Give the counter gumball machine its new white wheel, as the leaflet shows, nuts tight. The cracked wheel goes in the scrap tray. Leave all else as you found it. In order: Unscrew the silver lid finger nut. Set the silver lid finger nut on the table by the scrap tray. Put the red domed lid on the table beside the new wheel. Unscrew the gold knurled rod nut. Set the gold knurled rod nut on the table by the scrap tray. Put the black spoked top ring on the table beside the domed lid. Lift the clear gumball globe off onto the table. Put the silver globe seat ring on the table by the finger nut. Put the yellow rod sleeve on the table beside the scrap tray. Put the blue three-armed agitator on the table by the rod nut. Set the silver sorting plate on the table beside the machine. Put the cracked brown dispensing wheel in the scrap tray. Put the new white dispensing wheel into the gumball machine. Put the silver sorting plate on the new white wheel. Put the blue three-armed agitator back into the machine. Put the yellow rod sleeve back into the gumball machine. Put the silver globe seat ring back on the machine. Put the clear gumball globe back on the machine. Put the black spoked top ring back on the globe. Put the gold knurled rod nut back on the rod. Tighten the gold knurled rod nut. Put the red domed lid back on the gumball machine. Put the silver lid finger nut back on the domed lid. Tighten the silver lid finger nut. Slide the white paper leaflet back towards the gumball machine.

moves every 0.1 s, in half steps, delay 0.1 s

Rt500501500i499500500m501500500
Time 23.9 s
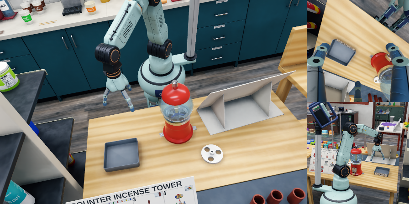C545 R442669429500600499599500516142t500418647i571541647m429541647e484579500

R508488500500508500500t500512500i490494500m510494500
R524468498500520500500
R538452497500530500500t500510499i491495499m509495499
R545446499500536500500t500507499i491495499m509495499
R548446499500538500500t500506500i490495500m510495500
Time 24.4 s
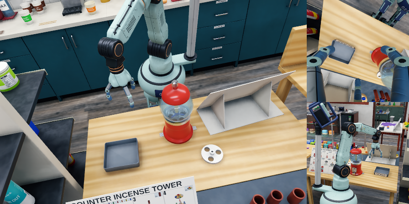C545 R448662428499600499600501499121t500432647i559534647m441534647e486578503

R549446497501538499500t500505500i490494500m510494500
R552448497501538499500t500506500i489494500m511494500
R554452496500536500500t500507500i490494500m510494500
R558452497500536500500t500508500i490494500m510494500
R558454497501536499500t500509500i490494500m510494500
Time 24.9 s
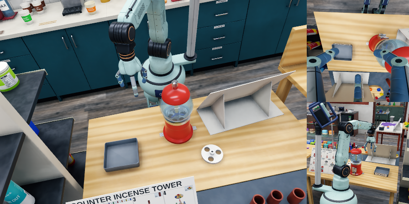C545 R464646428499600499592501461087t500443647i542524647m458524647e491576510

R558458497501538499500t500509500i490494500m510494500
R561460497501538499500t500509500i495497500m505497500
R564464497500536500500t500511500i496497500m504497500
R565466495500538500500t500512500i497498500m503498500
R565470495500538497500t500503500i494496499m506496499
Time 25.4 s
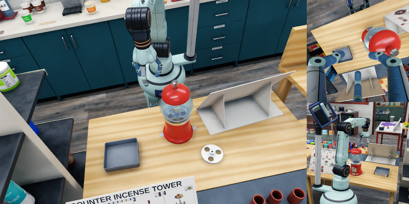C545 R479636427498600500575501434063t500457647i533519647m467519647e492575512

R568474495500538497500t500515496i478487492m522487492
R571482498500536500500t500506499i494496498m507496498
R572488496500536500500t500517496i485492494m515492494
R566498497500534497500t500496502i511507504m488507504
R554508496500530497500m488507504
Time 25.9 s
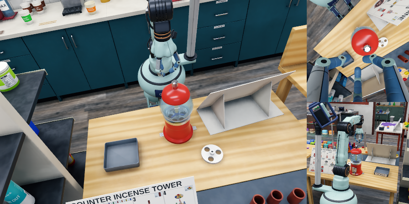C545 R498631426499600500548501412027t500474644i517510642m483509642e492575512

R535508497500520500500
R514504500500508500500
Ri502501500
hold
hold
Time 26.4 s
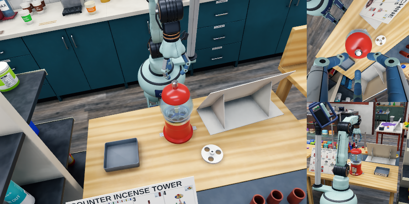C545 R504632425499600500537500407054t500465646i530517646m470517647e492576511

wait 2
R496500499 B500502500
R490500499 B500504500
R490500499 B500506500
R487500499 B500507500
R481500496 B500509500
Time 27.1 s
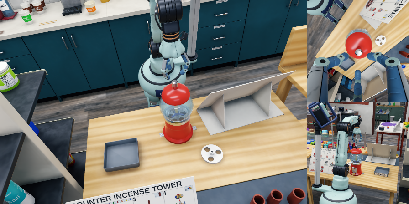C545 R504632425500600500537500407054t500465646i530517646m470517647e493576511

R479500496 B500511500
R477500495 B500513500
R476500497500500500500 B500513500
R472500495 B500514500
R469500495 B500515500
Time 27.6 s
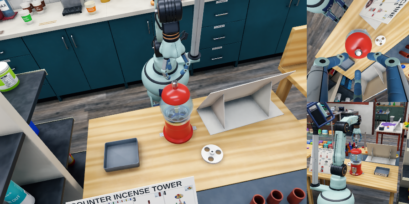C545 R504632425500600500537500407054t500465646i530517646m470517647e499576511

R469500495 B500516500
R472500495 B500516501
R469500495 B500516501
R467500494 B500516500
R467500494 B500516500
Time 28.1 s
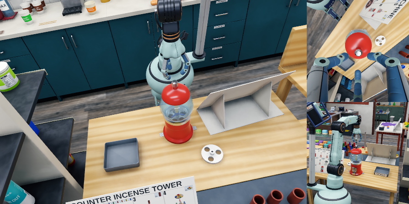C545 R504632425500600500537500407054t500465646i530517646m470517647e507576512

R469500495500500500500 B500516500
R472500495 B500515500
R474500495 B499514500
R474500495 B499513500
R477500498 B500511500
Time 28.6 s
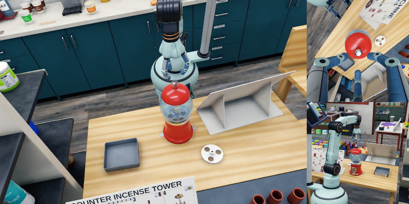C545 R504632425500600500537500407054t500465646i530517646m470517647e516577511

R480500498 B500510500
R483500495 B500508500
R486500498 B500507500
R490500499 B500505500
R496502499
